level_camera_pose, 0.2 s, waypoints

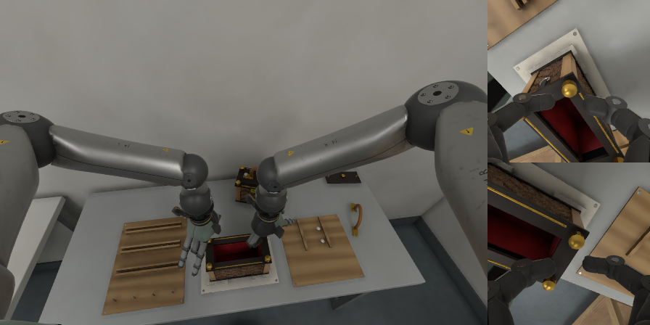R 65 681 291, 0 100 0, 77 0 64, 25, tips 0 -22 128, 23 102 129, 0 21 130, -23 103 129. L -111 681 284, 0 100 0, 46 0 89, 26, tips 0 23 129, 23 -102 129, 0 -21 131, -23 -100 131. Base. Camera 828, 0 75 66, 100 0 0
R516670323500600500577500564025t500500500i500500500m500500500r500500500 L472670321500600500546500589026t500500500i500500500m500500500r500500500 B500500500

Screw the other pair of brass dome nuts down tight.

R516670325500600500551500586025r500499501 Lm500499500r500497497
